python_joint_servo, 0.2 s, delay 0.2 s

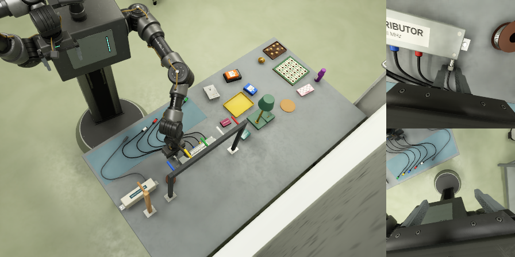R joints 157 23 -89 116 -84 67 -172, 288 -134 523, 0 0 -100, 0 -100 0, 110. L joints 88 9 -116 58 -66 11 152, 630 166 13, 0 0 -100, 17 -98 0, 22. Torso joints 727. Camera 1182 -141 1477, -39 28 -88, 48 87 7
right.servo_j([2.733, 0.395, -1.552, 2.017, -1.462, 1.167, -3.005])
right.gripper.move(0.110)
left.servo_j([1.534, 0.159, -2.024, 1.013, -1.157, 0.199, 2.652])
left.gripper.move(0.022)
torso.move(0.727)

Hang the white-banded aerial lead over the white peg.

right.servo_j([2.734, 0.395, -1.552, 2.017, -1.461, 1.167, -3.004])
left.servo_j([1.553, 0.168, -2.019, 1.045, -1.167, 0.200, 2.634])
